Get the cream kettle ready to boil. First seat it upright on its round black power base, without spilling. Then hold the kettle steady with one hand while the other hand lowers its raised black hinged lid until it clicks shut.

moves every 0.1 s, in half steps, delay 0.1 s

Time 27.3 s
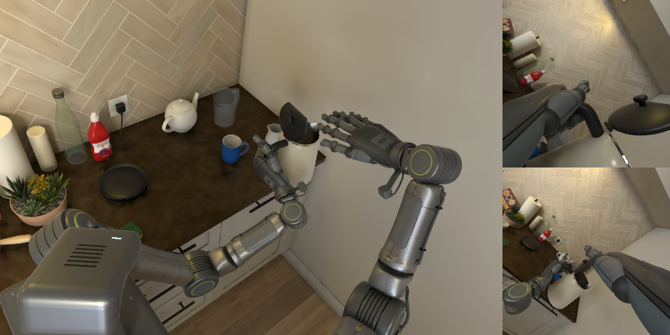C547 R578665421499592540438469572034t567623588i532668619m505683621r479672616l452646602e580687333 L542704477525478594597511476000t565381592i526450588m506447586r486446583l465440588e486756386

Rl500501498 L520486494501504494500i500499497
Rl500499500
Rl500500501
Rl500500501 L499490496498502494500t501500500
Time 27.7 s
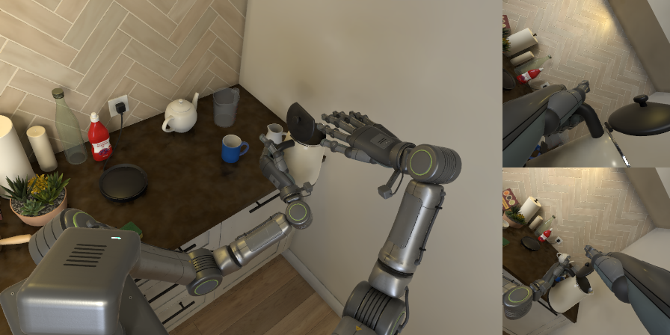C547 R578665421499592539438469572034t567623588i532668619m505683621r479672616l452646601e580687333 L545703477527478594596511475000t565381592i526451588m506448586r486446583l465440588e488754386

hold
Rl500500499
Rl500499500 L497490495498500494500
hold
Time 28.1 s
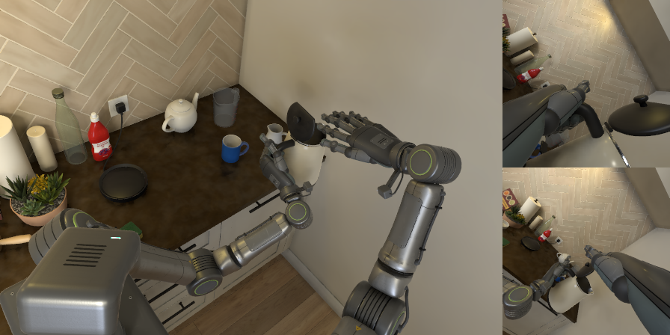C547 R578665421499592539438469572034t567623588i532668619m505683621r479672616l453646603e580687333 L546703477528479594596511474000t566381593i526451588m506448586r486446583l465440588e488754386

Rl500499501
Rl500503496
hold
hold
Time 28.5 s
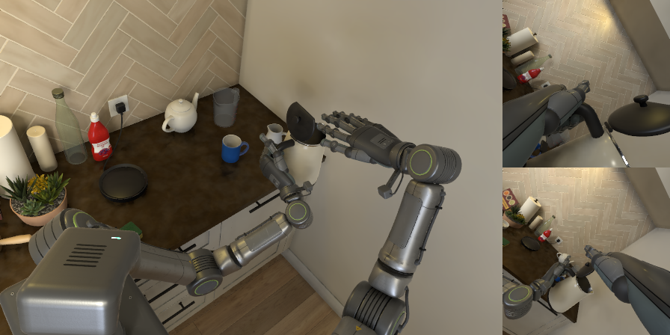C547 R578665421499592539438469572034t567623588i532668619m505683621r479672616l453643606e580687333 L545703477528479594596510474000t566381593i526451588m506448586r486446583l465440588e488754386

R496494491l499503496
R495494489
R495494489
hold
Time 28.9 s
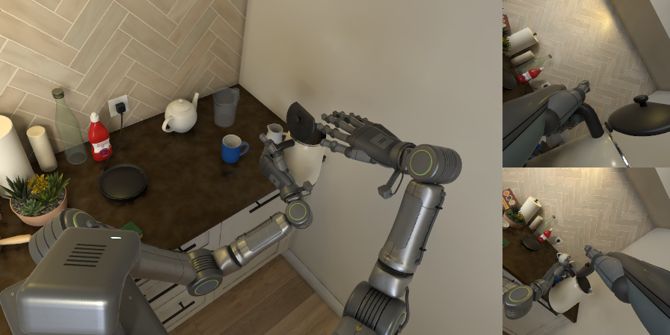C547 R577665421499592539438469572034t567623588i532668619m505683621r479672616l453644605e580687333 L545703477528479594596510474000t566381593i526451588m506448586r486446583l465440588e488754386

hold
L498490497
hold
hold
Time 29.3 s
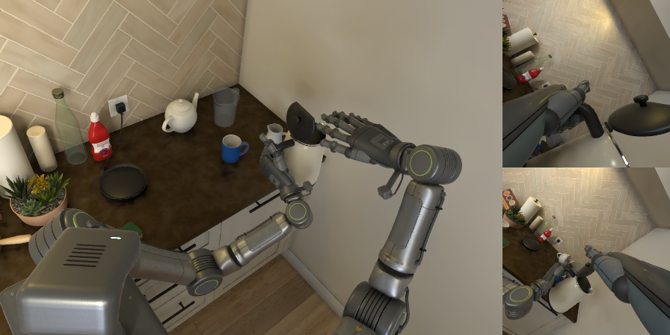C547 R577665420499592539438469572034t567623588i532668619m505683621r479672616l453644605e581687333 L545703477528479594596510474000t566381593i526451588m506448586r486446583l465440588e488754386

R488504500
R477518508
R459538522
R445556534499500498500
